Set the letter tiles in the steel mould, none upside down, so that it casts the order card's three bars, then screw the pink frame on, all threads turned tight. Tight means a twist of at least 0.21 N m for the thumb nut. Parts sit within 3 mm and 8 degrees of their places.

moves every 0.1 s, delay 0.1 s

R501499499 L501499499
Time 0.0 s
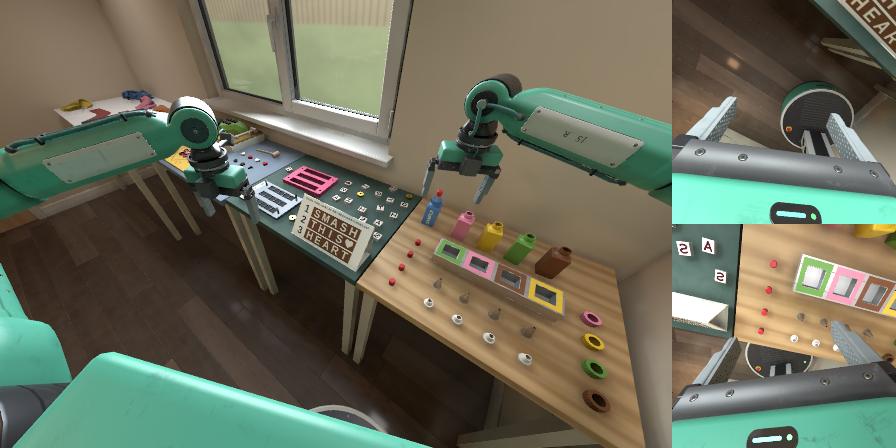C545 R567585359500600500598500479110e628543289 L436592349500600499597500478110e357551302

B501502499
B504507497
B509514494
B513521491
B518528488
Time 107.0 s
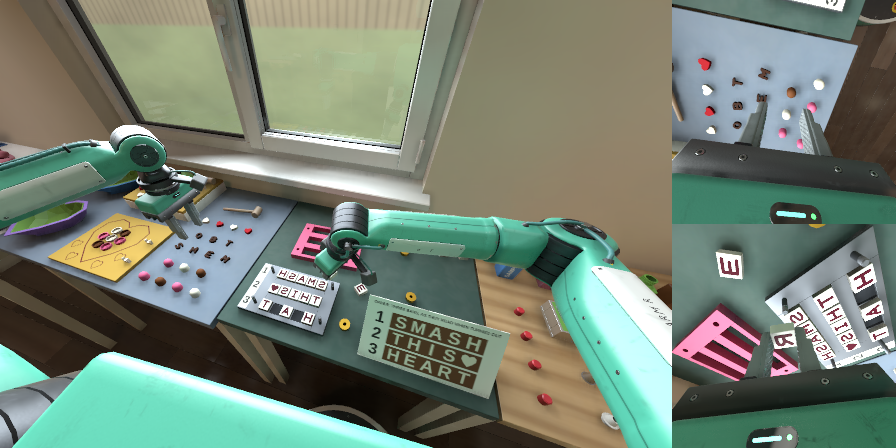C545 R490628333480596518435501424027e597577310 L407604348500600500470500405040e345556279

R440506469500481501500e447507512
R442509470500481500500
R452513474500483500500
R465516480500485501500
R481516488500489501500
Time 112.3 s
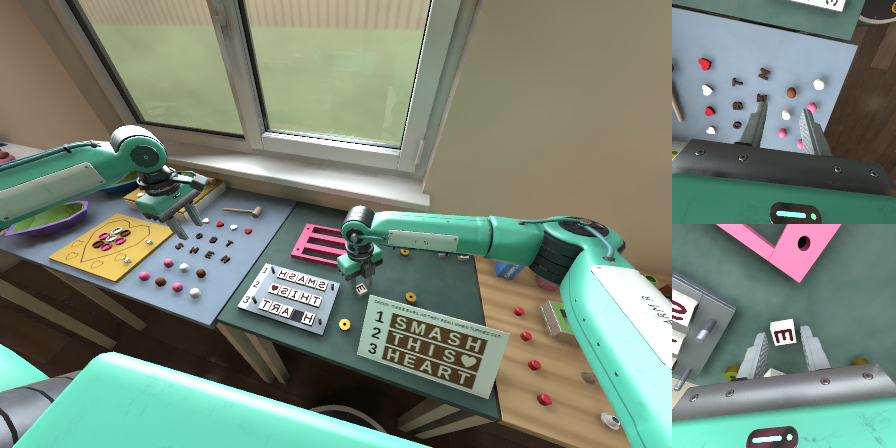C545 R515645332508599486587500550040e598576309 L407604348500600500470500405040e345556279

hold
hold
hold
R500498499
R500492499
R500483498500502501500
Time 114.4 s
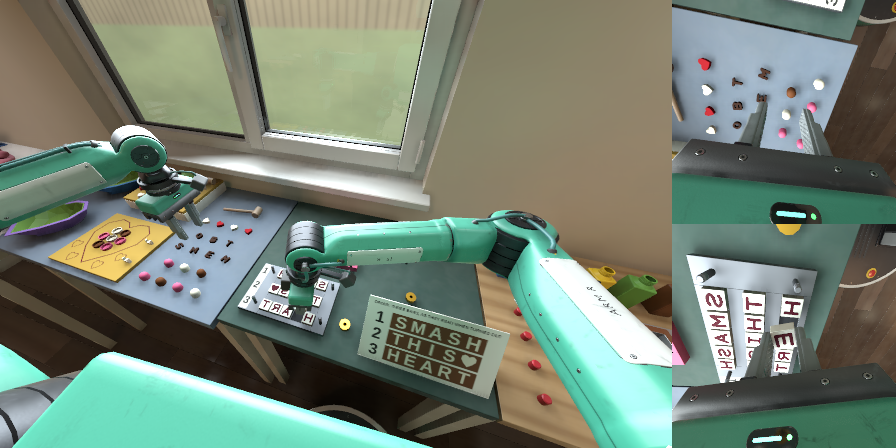C545 R475633313485599501494500400027e577577315 L407604348500600500470500405040e345556279

R498512497500513500500
R501507499500506500500
hold
hold
hold
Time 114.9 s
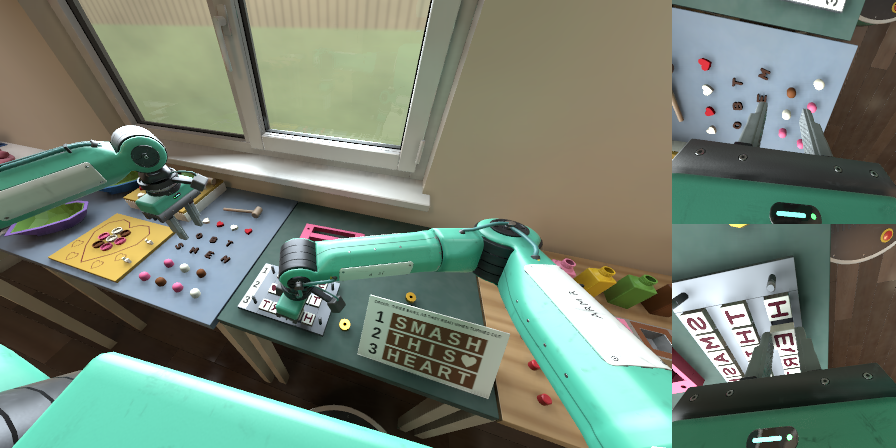C545 R473639312485599505471500404027e574581315 L407604348500600500470500405040e345556279

R501501499
R501503499500499500500
R501506499
R501509499
R501510499
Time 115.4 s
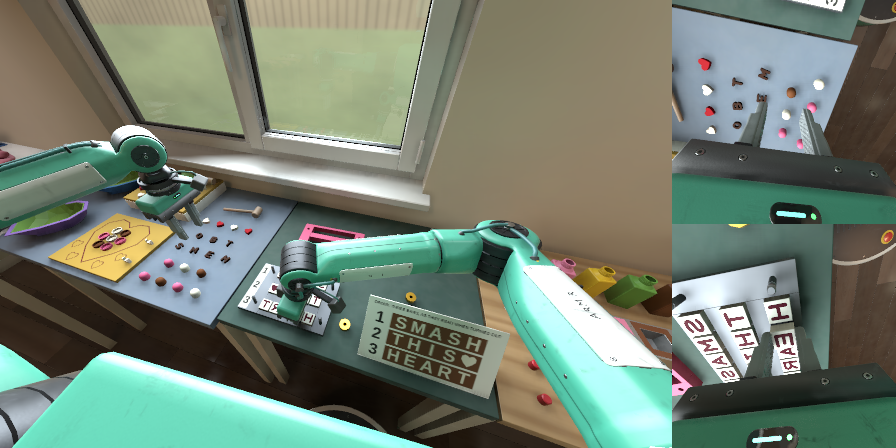C545 R473641312485599505471500404027e575582315 L407604348500600500470500405040e345556279

R501508499
R501504499
hold
R501501499
hold
R501501499500500499510
hold
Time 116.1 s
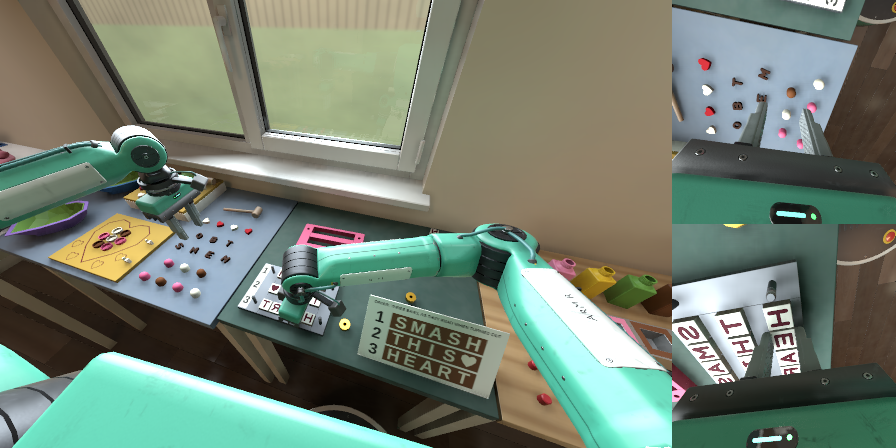C545 R473643312484599505472500404027e575584314 L407604349500600500470500405040e345556279

hold
R500500499
R500499499
R500493499
R501486501
R504481511500500499500
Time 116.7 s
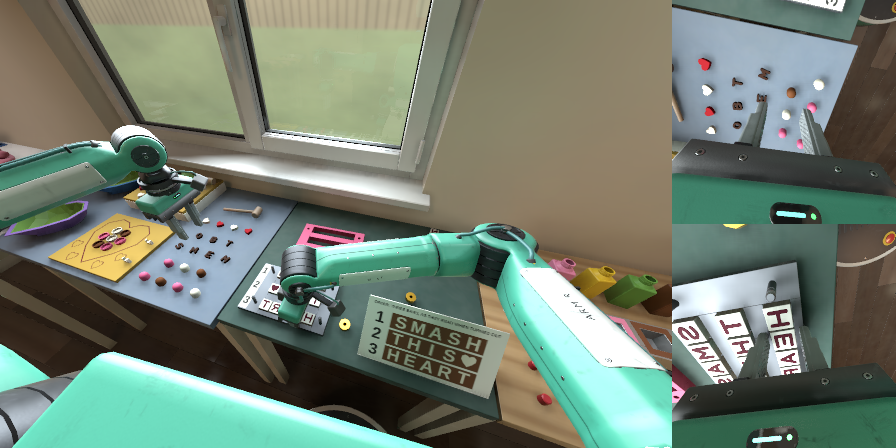C545 R473643312485599504472500404037e574583314 L407604348500600500470500405040e345556279

R509481524499500498500
R514486539499499497500
R516492549499499497540
R518496554499499497540
R519498555499499497540
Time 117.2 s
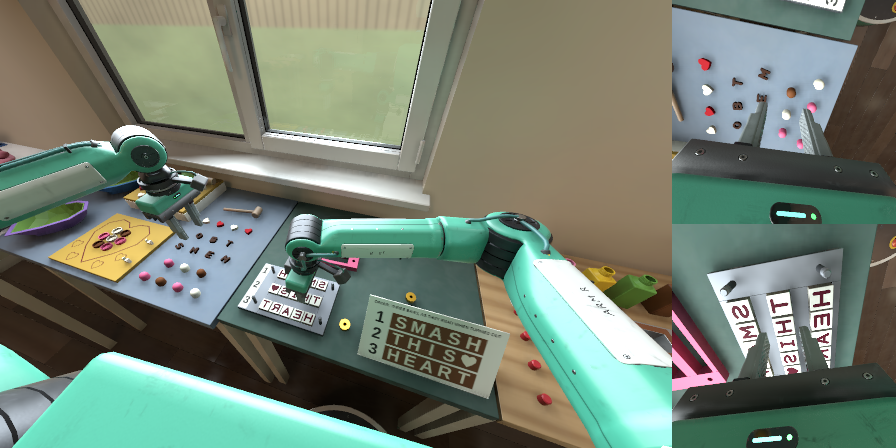C545 R477636327489599503473500404038e576577315 L407604348500600500470500405040e345556279

R519499554499499497527
R518500554500499497500
R518501554500499497500
R518501553500499497500
R515501545500499497500
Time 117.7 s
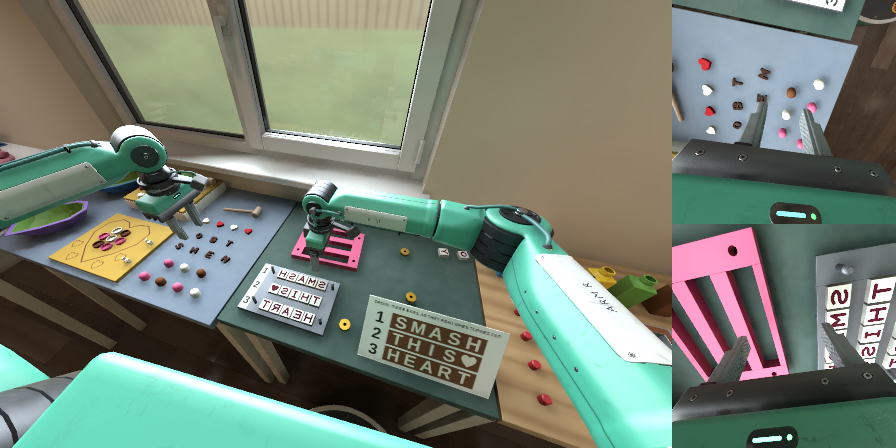C545 R486636356495600501474499403087e574574316 L407604348500600500470500405040e345556279

R512501535500499497500
R508501523
R506500514501500498500
R503499506
hold
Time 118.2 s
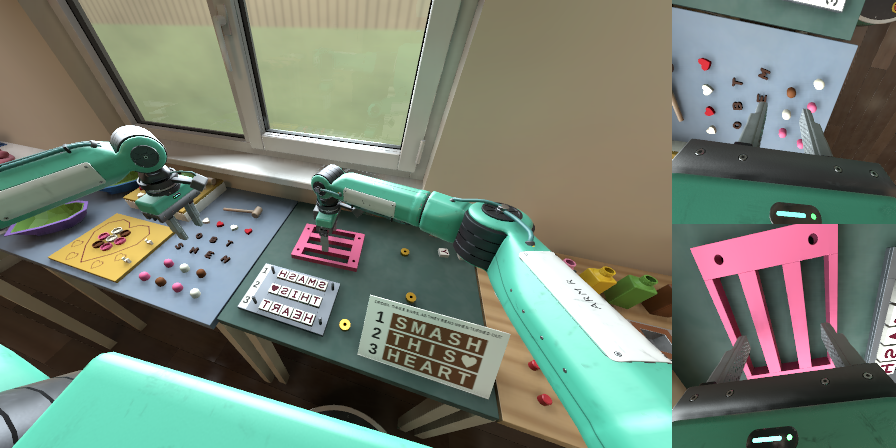C545 R492637373499600500475500403087e567573317 L407604348500600500470500405040e345556279

R500499499500500500500
hold
hold
R500508498
R499517497
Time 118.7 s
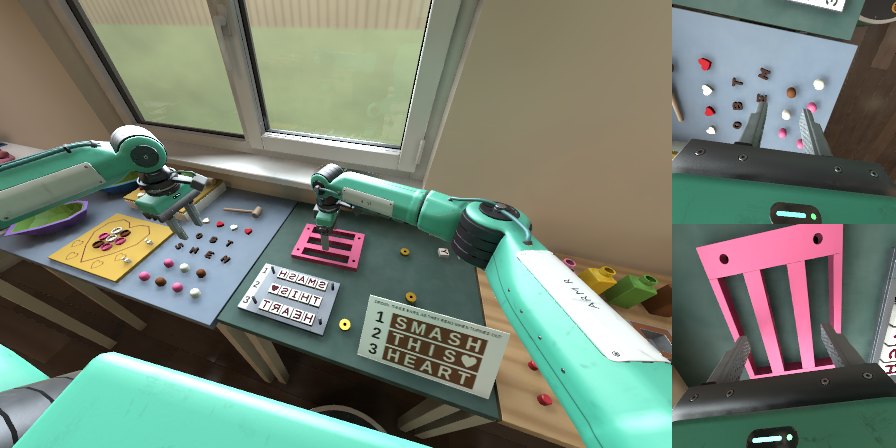C545 R492637374500600500476500403087e566573317 L407604348500600500470500405040e345556279

R499519497
R500514498
R501509499
R501504499500500500468
hold
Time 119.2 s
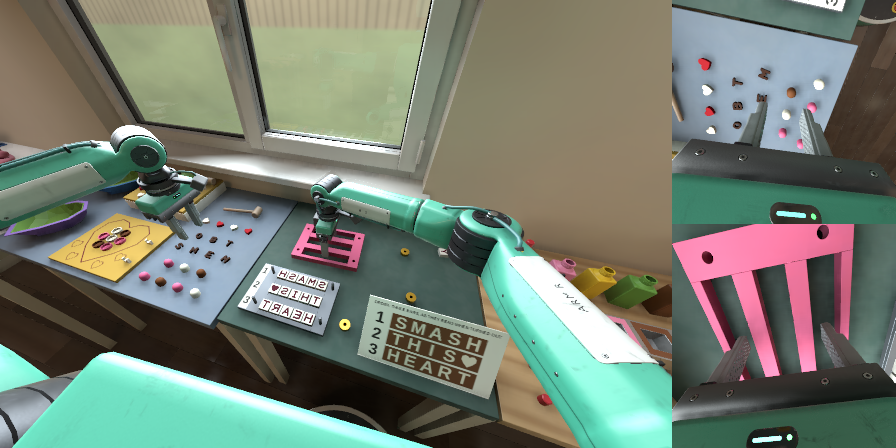C545 R491645373500600500476500403087e565577316 L407604348500600500470500405040e345556279

hold
hold
R501498499
R501491499
R500482498
R497469493
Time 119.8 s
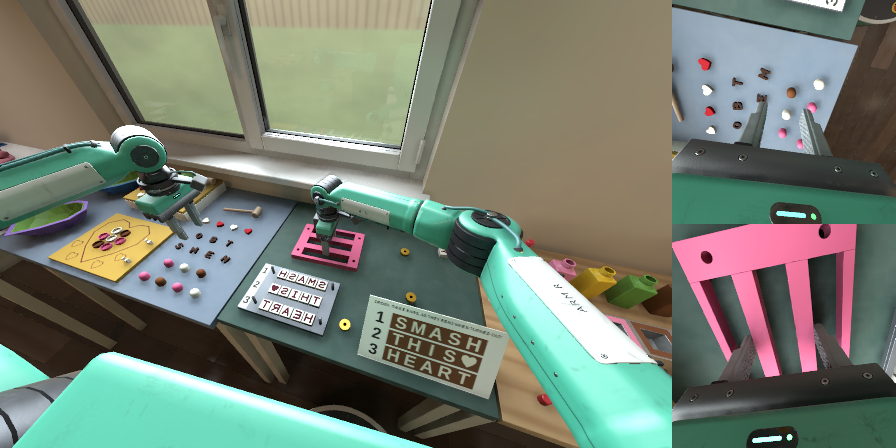C545 R492644373500600499476499403069e565577316 L407604348500600500470500405040e345556279

R493461485
R486462469501501500500
R479470453
R474481443500501500500
R472488441499501500500
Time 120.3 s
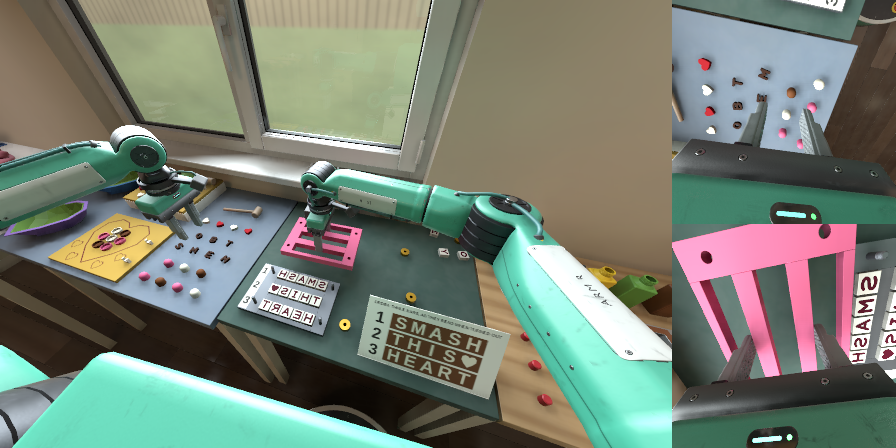C545 R486629362500600501474501403069e569569317 L407604348500600500470500405040e345556279

R471495439499502500500
R472499440
R477503449500501500500
R482506461
R489509475
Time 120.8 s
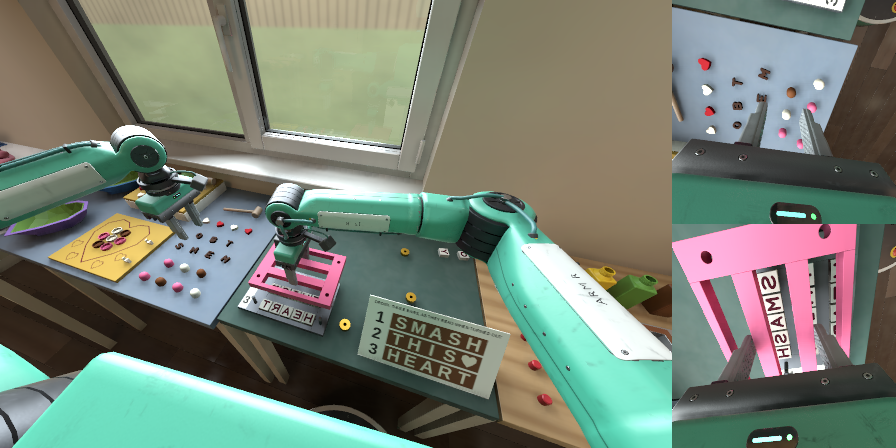C545 R473627333500600500472500404069e565568317 L407604348500600500470500405040e345556279

R495509486
R499505494
R500501498500501500500
hold
R500497499500500500500
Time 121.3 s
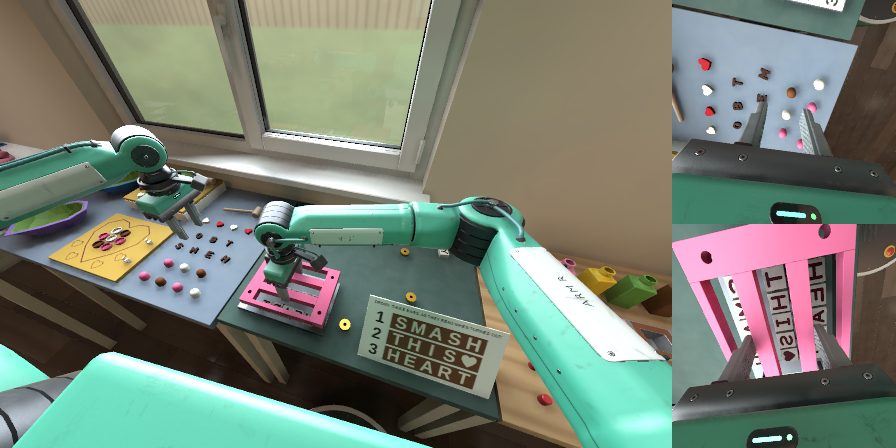C545 R469631326500600500471500404069e562571317 L407604348500600500470500405040e345556279

R501498499
R501500499
R501502500
R501503500
R501504499
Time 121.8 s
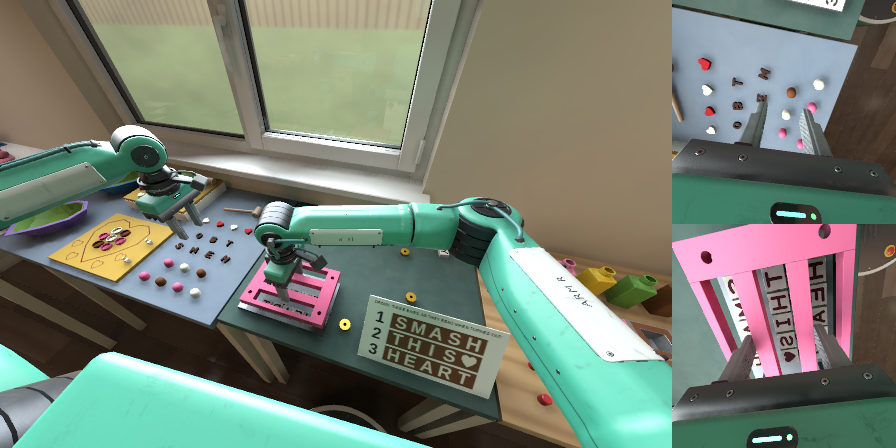C545 R469632326500600500471500404069e562571317 L407604348500600500470500405040e345556279

R501505499
R500505499
R500503499
hold
hold
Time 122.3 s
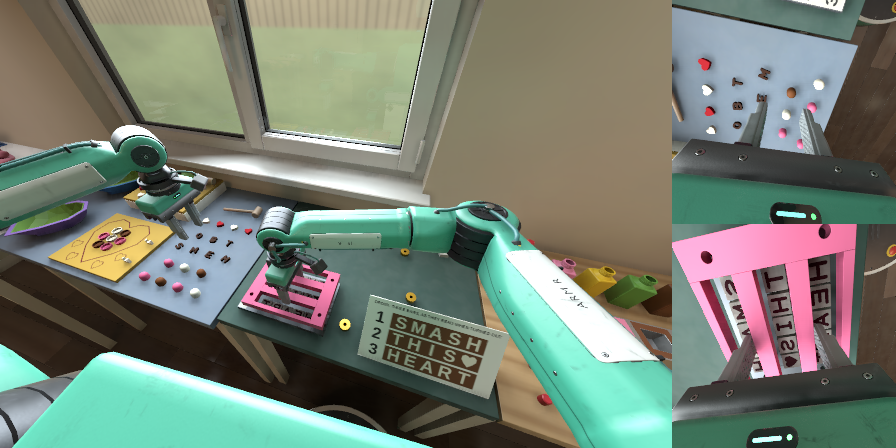C545 R469635326500600500471500404069e562573317 L407604348500600500470500405040e345556279

R501497498
R501498498
R501502499
R501507499
R501510499
R501510499
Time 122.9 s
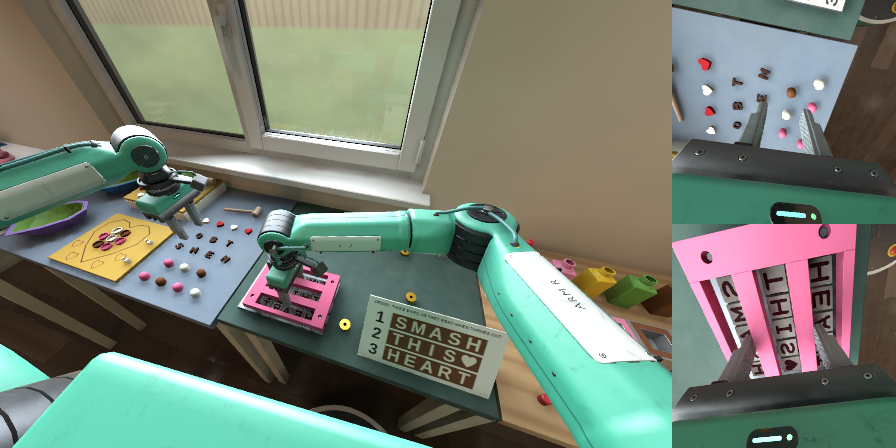C545 R469638326500600500471500404069e562574317 L407604348500600500470500405040e345556279

R500508499
R500505499
hold
R501499499
hold
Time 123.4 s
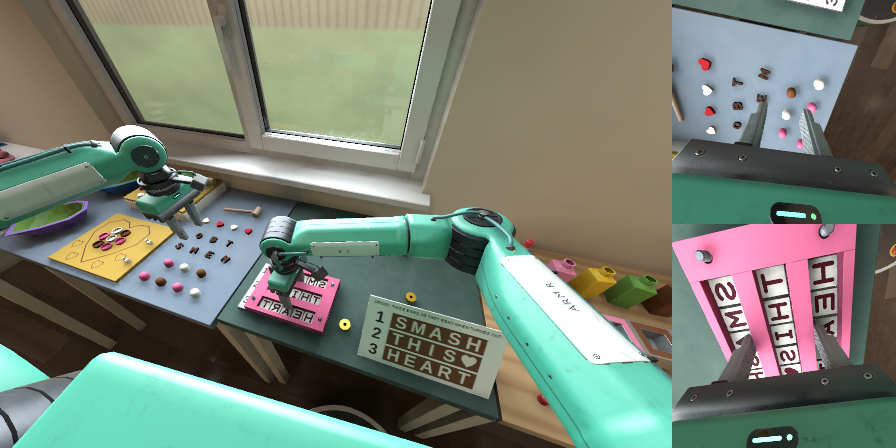C545 R469641326500600499471499404069e562576316 L407604348500600500470500405040e345556279

hold
R501500499501500500510 L501486499
L501472498
L503458493
R501498499 L506451485500499499500
R501492499 L512450471500498498500
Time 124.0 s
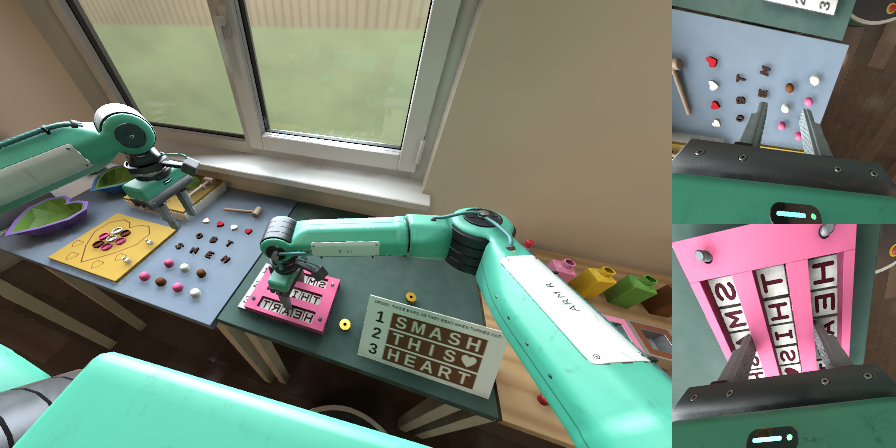C545 R469641326500600499471499404079e562576316 L407592347500600500470500405040e345554279

R502483500 L519455457499498498500
R510476506500496500500 L526463449499498498500
R521475515500492500500 L532469447499498498500
R538483524500488500500 L539475448499497498500
R552492529500486500460 L545480450498497498500e506480511
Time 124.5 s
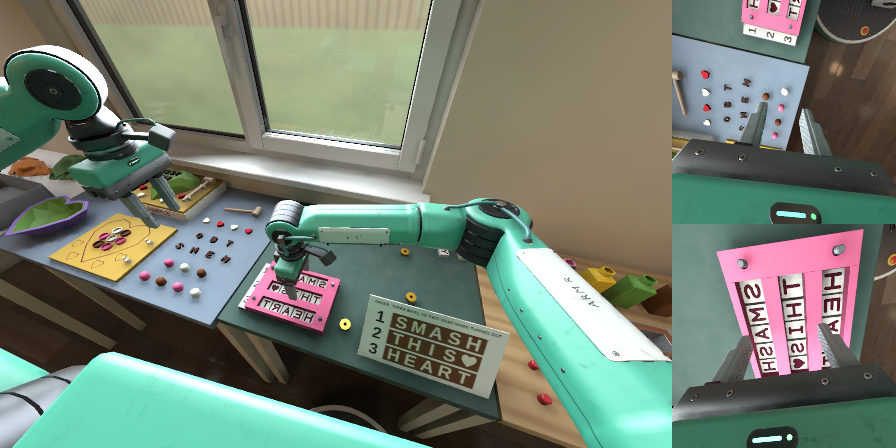C545 R475632331500600500478500402079e566572317 L419572325504600500474501404040e345552278

R563499527500485500500 L551485453498497498500e510470516
R566502520500486501500 L555489457499497497500
R567504511500486500500 L560495463499498497500
R567506504500486500500 L563501469498498497500
R567507495500485500500 L565508478498497497500e540452538
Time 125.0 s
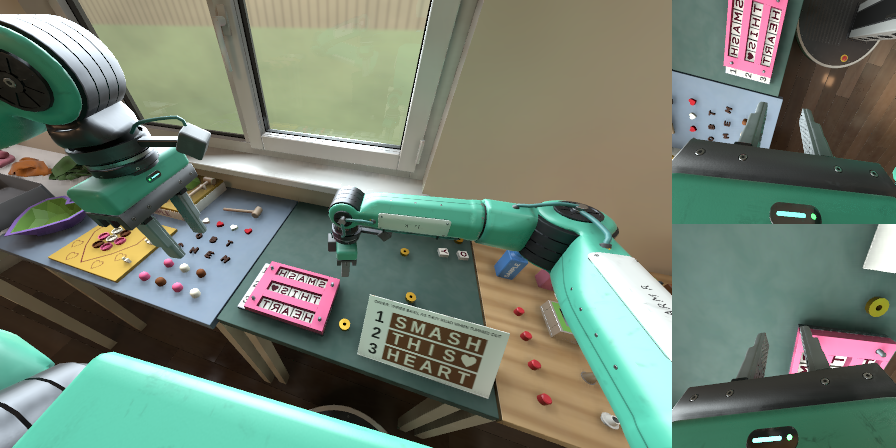C545 R507633342500600500504500400039e592569312 L446566304507600500478501402040e352536288

R567508487500485500500 L567514485498497496500e547454540
R565507479500486500500 L566521491499497496500e554461542
R561507474500486500500 L563528497e559470544
R550506472499487499500 L558537503499498497500e561482543
R537504474499490499500 L554543507499498497500
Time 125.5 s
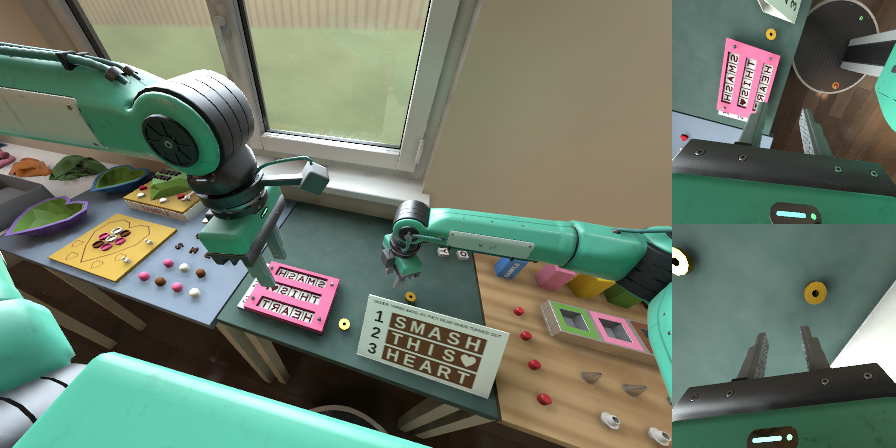C545 R539637333499600501530501405039e621569297 L477576299510599498483500401040e376514309

R523503481500492499500 L546550509500498497500
R514502487500494500500 L540555510500498497500e554512536
R506500493500496500500 L533559510e548519533
L527562510500499498500e543526530
L520565508500499498500e537534528
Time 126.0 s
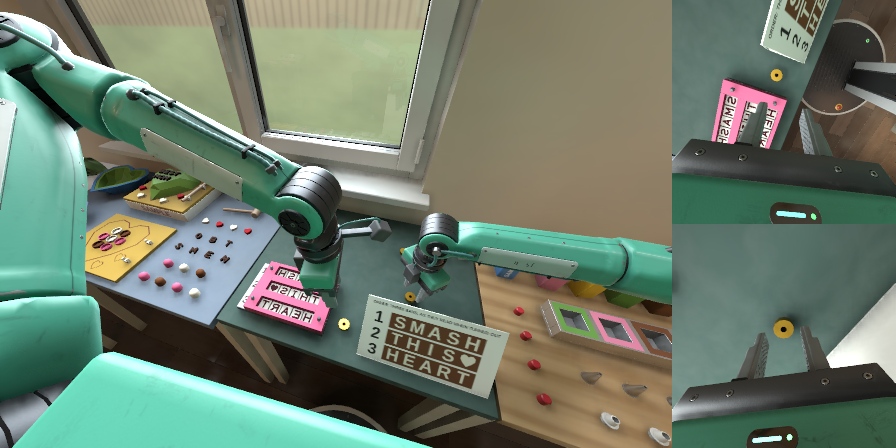C545 R549638326500600500541500409039e632569287 L498604304513599498486500401040e405516328

L514565506e532538525
L508557503e525535519
L504546501500499499500
L502532500
L501520499
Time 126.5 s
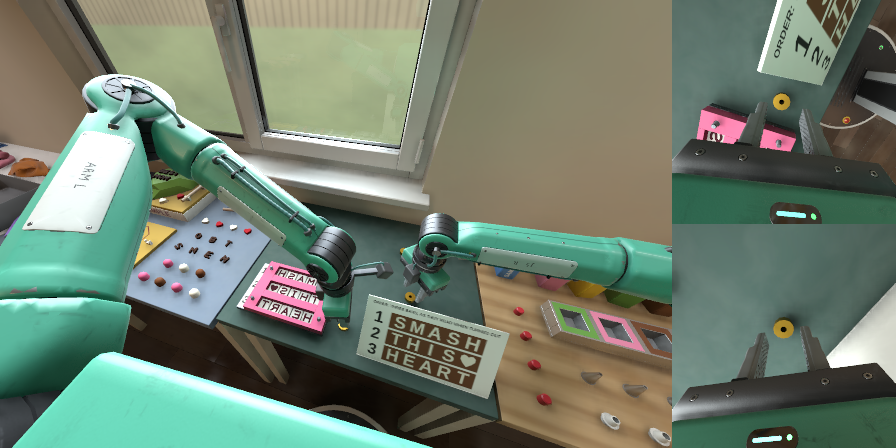C545 R549638326500600500541500409039e632569287 L504632306515599498488499401040e420532339

L500510499501500499500
hold
hold
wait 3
R499500500 L498500500
hold
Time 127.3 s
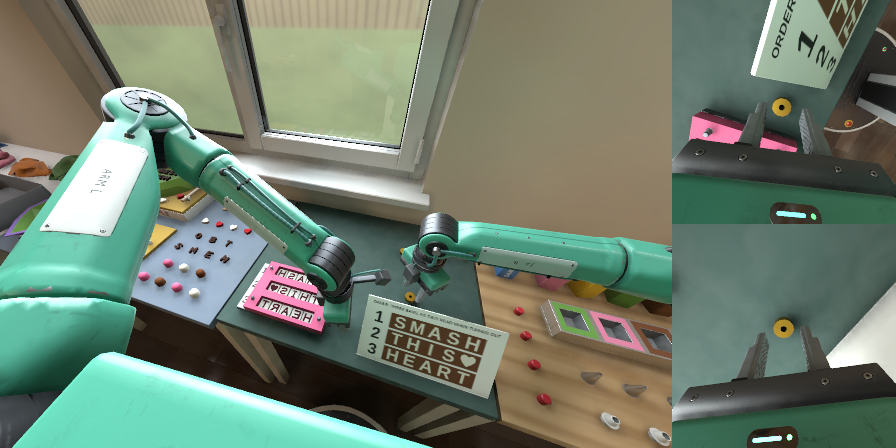C545 R549638326500600500541500409039e632569287 L504636306516599498488500401040e421536341

hold
R499499499
hold
L500502499
L498514500
L496525500
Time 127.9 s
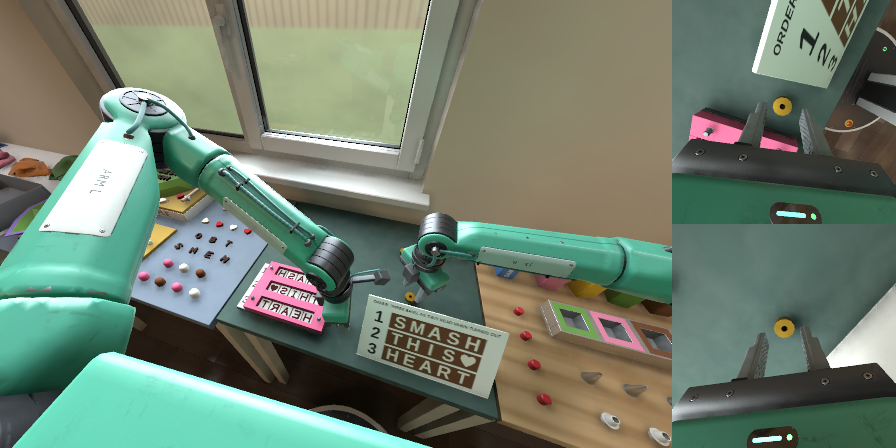C545 R548638326500600500541500409039e632569287 L504636307516599498488500401040e421537341

L496526500e505518504
L499518500
L500510499
L500504499500500500477
L499501499
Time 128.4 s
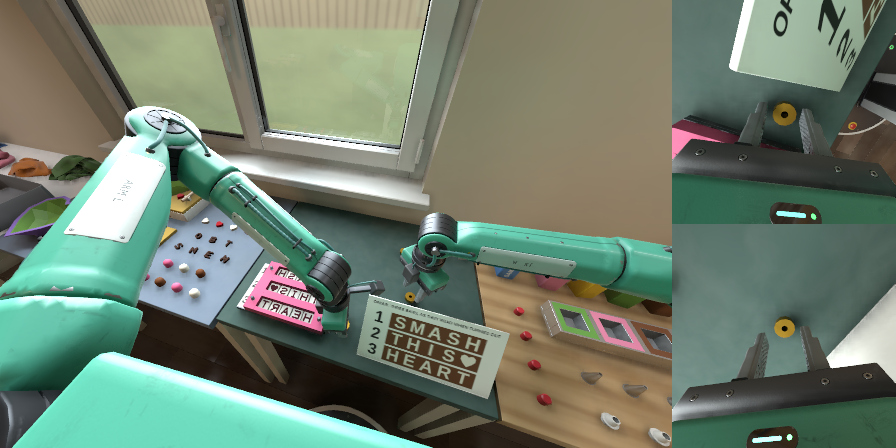C545 R548638326500600500541500409039e632569287 L503647307516599498488500401040e423544343

hold
hold
L500498499
L500492499
L499483500500498500500
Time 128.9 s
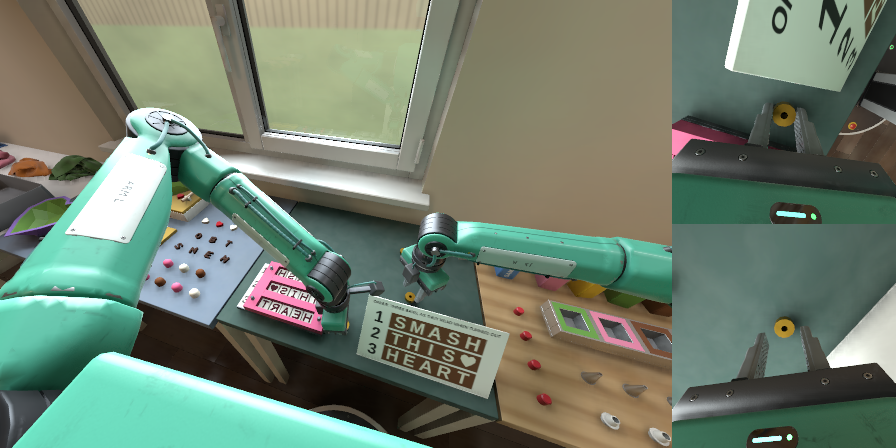C545 R548638326500600500541500409039e632569287 L503646307516599498488500401026e423544343

L497474503500488500500
L495469508500476500500
L489469517500462500500e477483491
L483472525500452500500e471484490
L477477530500448499500e468489488
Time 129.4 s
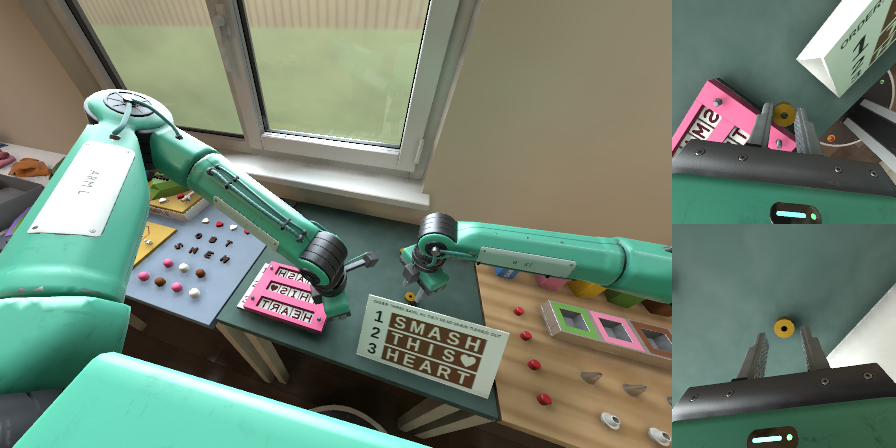C545 R548638326500600500541500409039e632569287 L499633312515599505529500404026e416537340

L473481531500447499500e469493487
L470486531500447500500e470496488
L468488530499447500500e472498488
L466490528500448500500e473499488
L465492527500447500500e474498487
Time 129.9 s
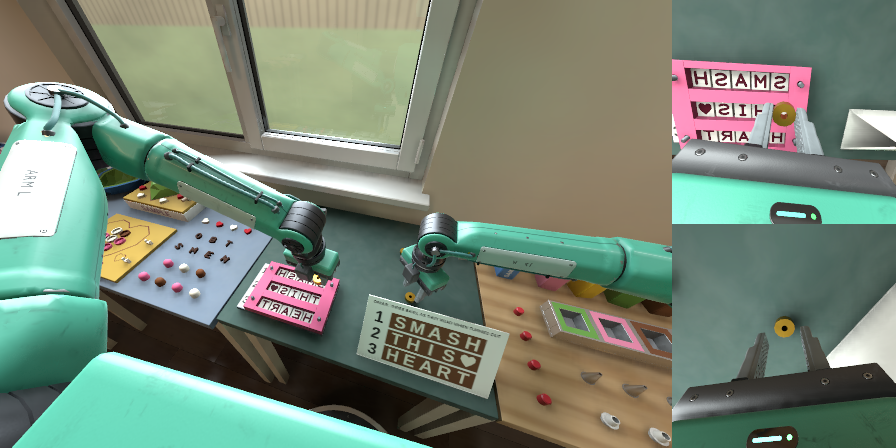C545 R548639326500600500541500409039e632569287 L485625329505599514595500468026e399533333

L463494524500447500500e475501487
L462495522500447500500e475503487
L461496519500447500500e476504487
L460499517500447500500e476505486
L461501514500447500500e477506486
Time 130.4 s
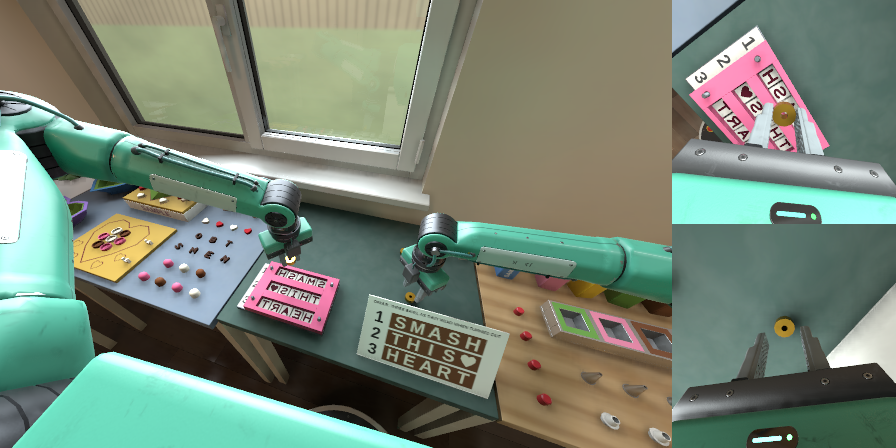C545 R548638326500600500541500409039e632569287 L465623340491599512581500559026e386533326

L463502510500448500500e480507487
L471504506500454500500e481514490
L480506503500463500500e485519494
L489508501500476500500
L496507500501486500500
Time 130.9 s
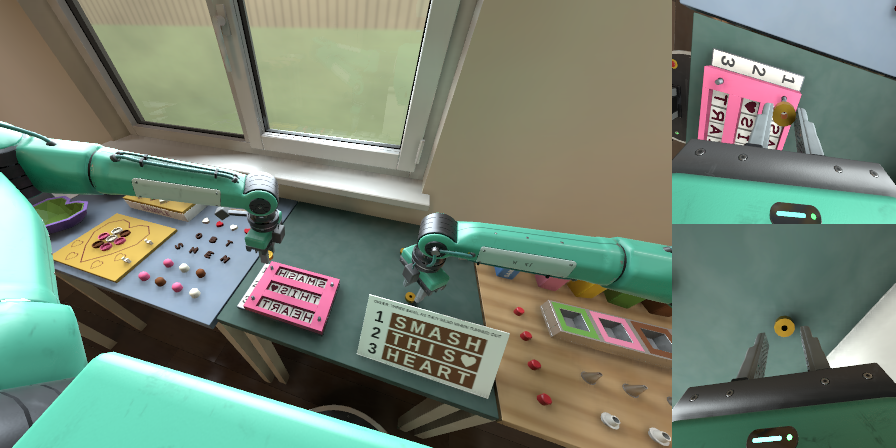C545 R549638326500600500541500409039e632569287 L450625345485599502514501599026e375539319

L500504499501494501500
hold
L500499499500500500500
hold
L501500499
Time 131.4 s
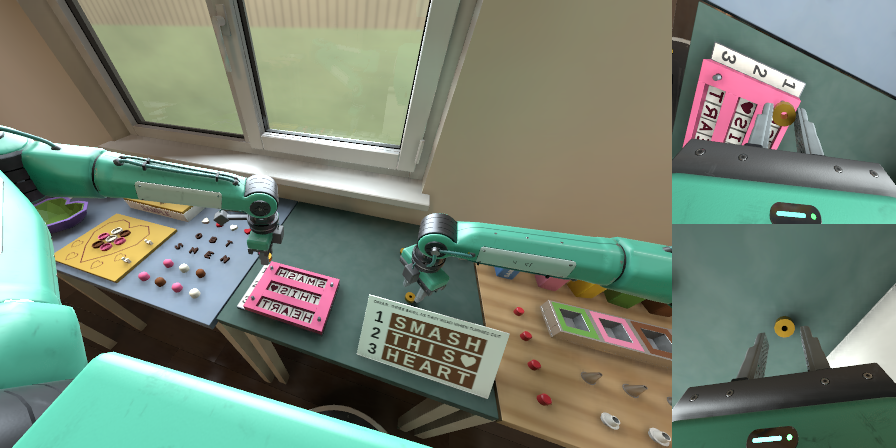C545 R548638326500600500541500409039e632569287 L450627345484599501506500600026e374541319

L503507499
L504514499
L503516499
L502511499
L501507499
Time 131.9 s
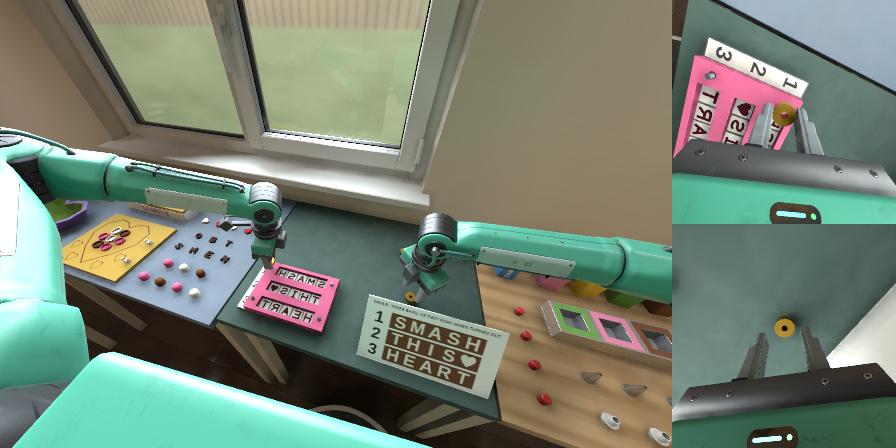C545 R548638326500600500541500409039e632569287 L451633345484599501506500600026e376543321

L500504499
hold
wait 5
L501498499
hold
hold
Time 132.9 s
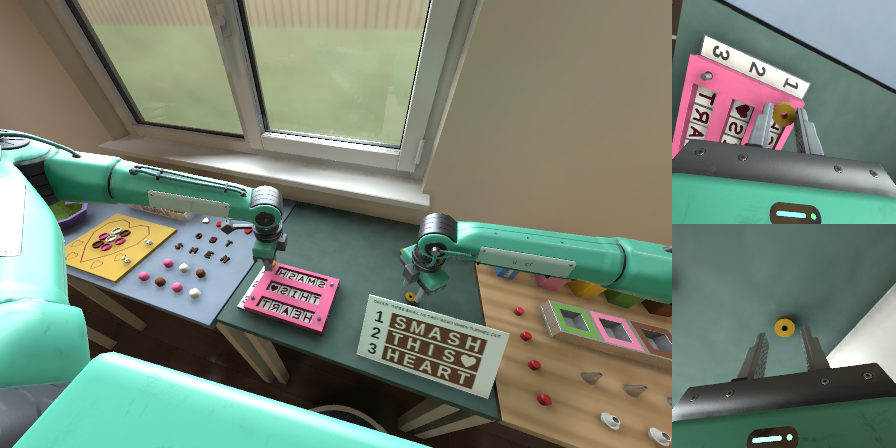C545 R549638326500600500541500409039e632569287 L451634345484599501506500600026e376544322

hold
L500500499
L499501499
L499502499
L500503499
L500503499
L500502499
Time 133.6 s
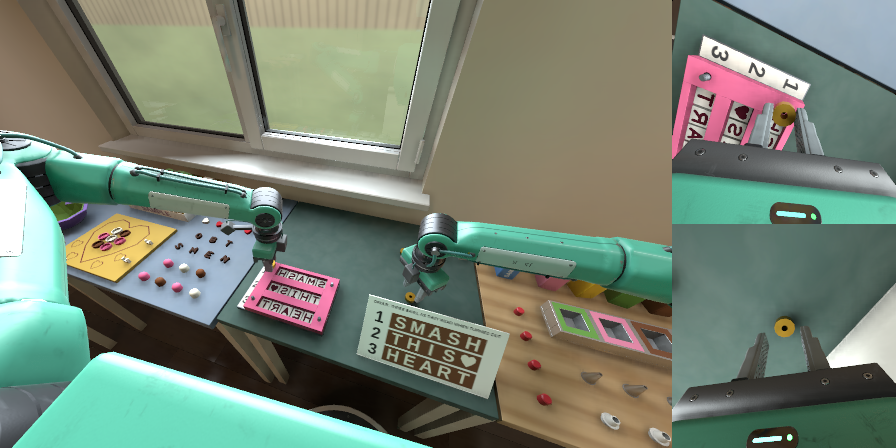C545 R549638326500600500541500409039e632569287 L451635345484599501506500600026e376545322

hold
hold
hold
R500508499500501500500 L501501499
R501516498500503500500 L501502499500504500500
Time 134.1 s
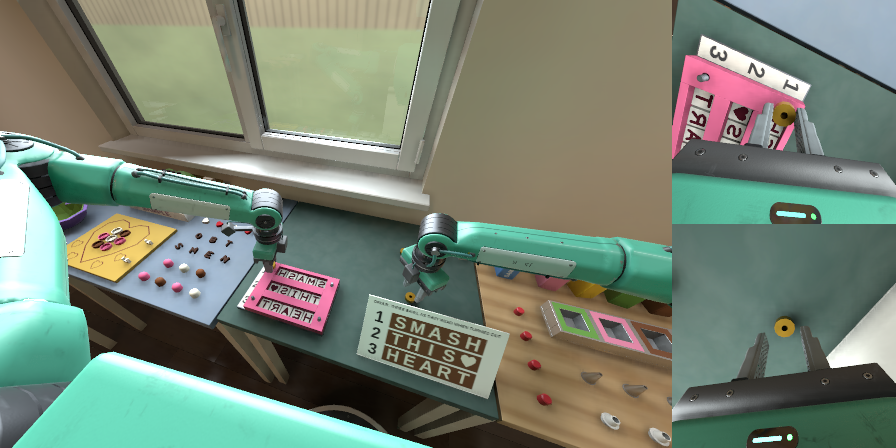C545 R548639326500600500541500409039e632569287 L451636345484599501506500600026e376545322

R501519498 L500502499500523500500e495510498
R501515499 L500499499500544500500
R500510499 L500499499500556500500
R500504499500500500477 L500499498501558501500e490499492
L499499498501557501500
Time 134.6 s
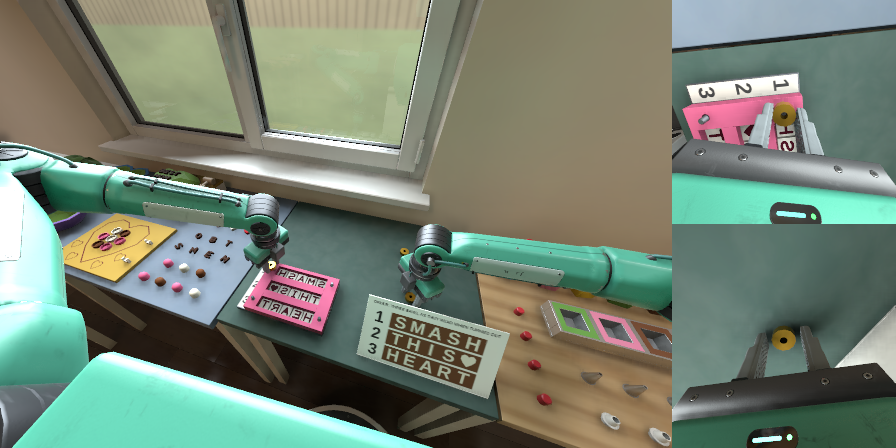C545 R549646326500600500539500408039e632573287 L451637345488599510563500577026e374548320

L499499498500558501500e489498489
L499499498500558501500e485508486
L499499498500558501500
L498499498500558501500
R500498499 L498499498500558501500
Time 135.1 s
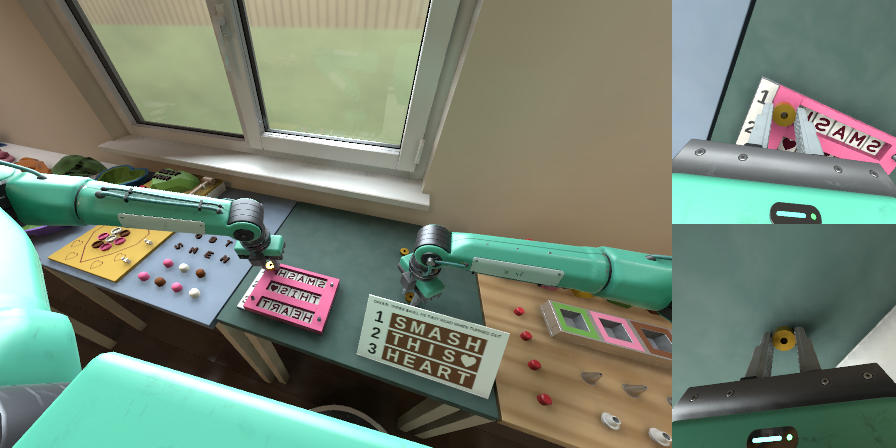C545 R549646326500600500539500408027e632573287 L451637345503599515599499485026e366550313

R500492499 L498499498501557501500e493498491
R499484500500498500500 L498499498501557502500
R494479501500488500500 L498499499501558502500
R486478501500476500500 L498499499501558502500
R473478502500464500500 L497499499501558502500e505497505
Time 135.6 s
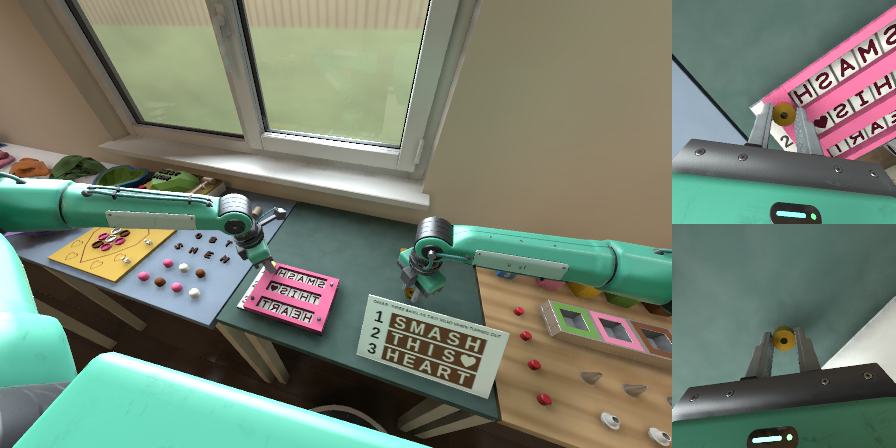C545 R547640326500600500549500413026e631570288 L451637345516599505537499407026e361550308

R461479502500456500500 L497499499501557502500
R454481499500453500500 L497499499501557501500
R452483496500453500500 L497499500501558501500e511497512
R451484493500454501500 L498499500501558501500
R451485490500454501500 L498499500502558501500e514496514
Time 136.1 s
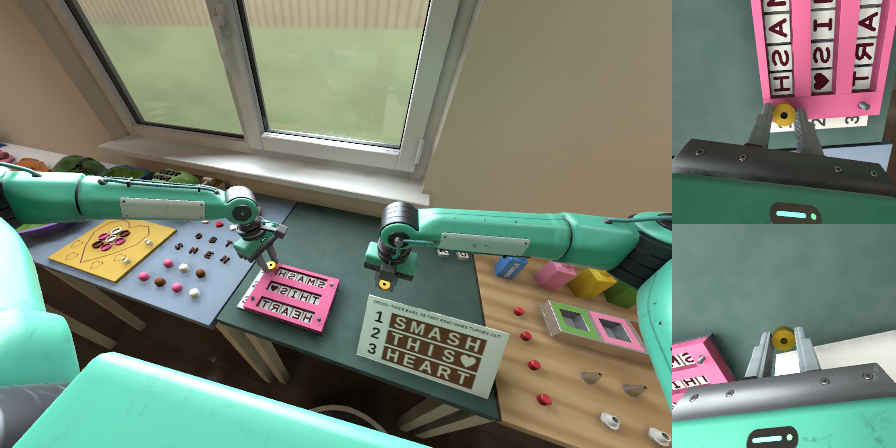C545 R526631326500600500596500473026e617565300 L451637345513599490439500421026e364550311

R452487487500454501500 L498499500502558501500
R453488484500454500500 L498499500501558501500e515496514
R455489481500454500500 L498499500501558501500
R456490478500453500500 L499499500501558501500e515495513
R458493475500452501500 L499499500501558501500
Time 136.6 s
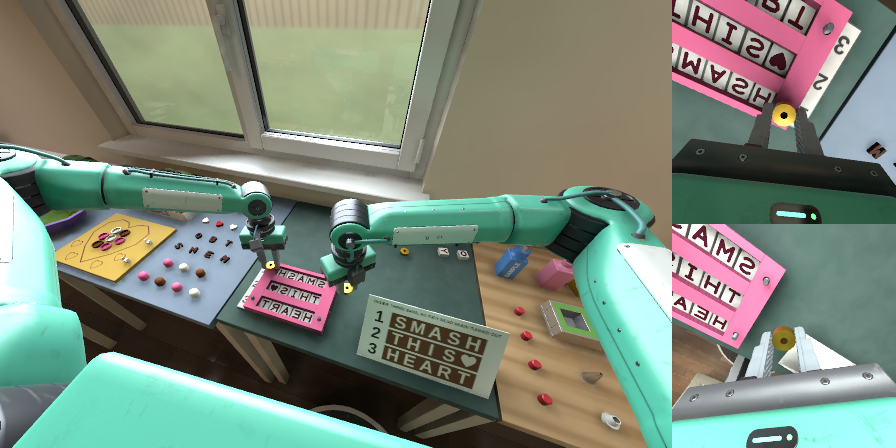C545 R502625319500600500585500553026e596561311 L451637345499599484401501512026e371548318

R462496474500453501500e464497511 L499499500501558501500
R472500478500459501500e471498507 L499499500501557501500
R481503483500467500500 L499499500501554501500
R490506490500478500500 L499499499501535501500
R496506495500487500500 L499499499501514501500
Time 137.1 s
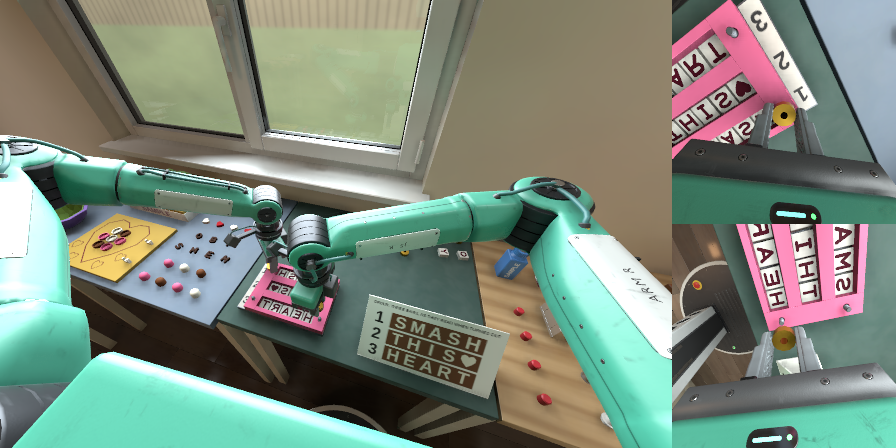C545 R486625308500600500528500596026e579560316 L451637345487599492455501589026e376547322

R500504498500494500500
hold
hold
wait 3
R501498498
hold
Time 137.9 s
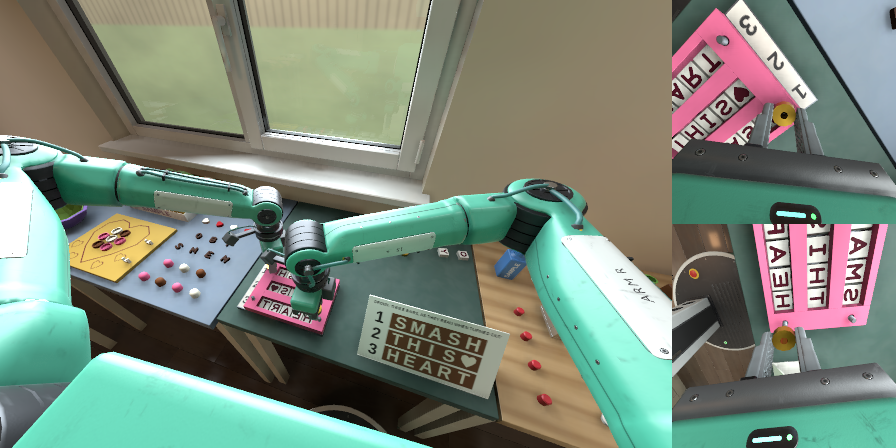C545 R486627307500600500521500598026e578561316 L451637345487599493460501592026e376547322

R501499499
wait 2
R504508498
R506517498
R505517498
R502512499
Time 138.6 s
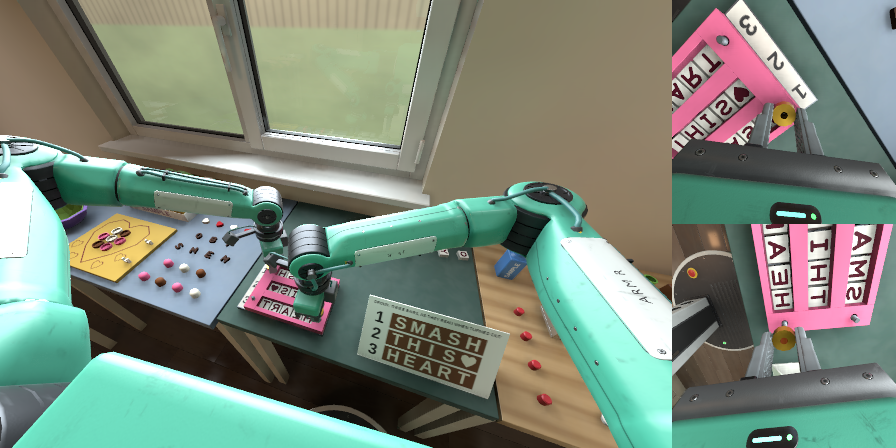C545 R487630307500600500521500598026e579563316 L451637345487599493460501592026e377547322

R501507499
R501504499
R501501499
R500500499
hold
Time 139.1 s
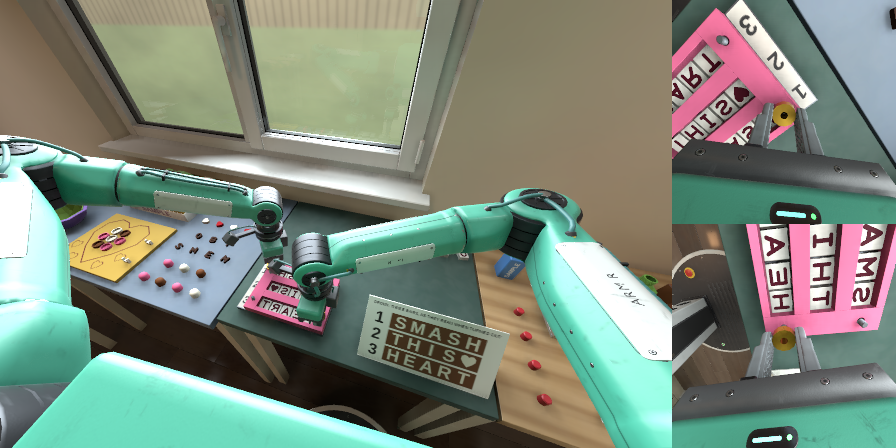C545 R488634307500600500521500598026e579566316 L451637345487599493460501592026e376547322

hold
R501500499
R501501499
R500502499
R500502499
R500503499
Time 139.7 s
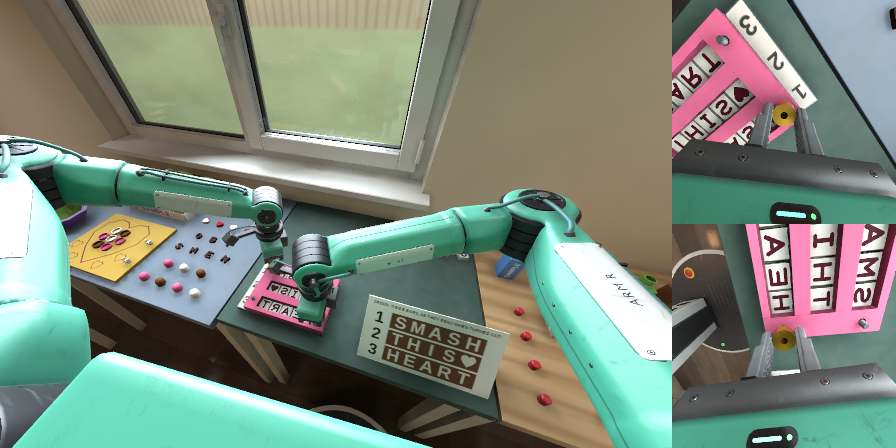C545 R488635307500600500521500598026e579566316 L451637345487599493460501592026e376547322

R501502499
hold
hold
R501502499 L500499500501499501510
R501503499500504500500
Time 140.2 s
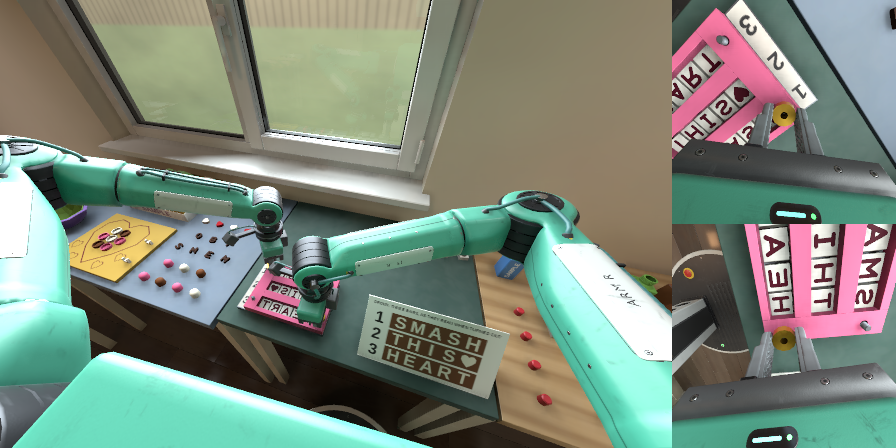C545 R488636307500600500521500598026e579567316 L451637345487599493460501592026e376547322

R501502499500524500500 L500499499
R501501499500546500500 L500499499500496501500
R500501499500559500500 L500499499500476500500e498499499
R500501499500561500500 L500499499501453498500
R500501499500561500500 L500499499501441498500e491503493
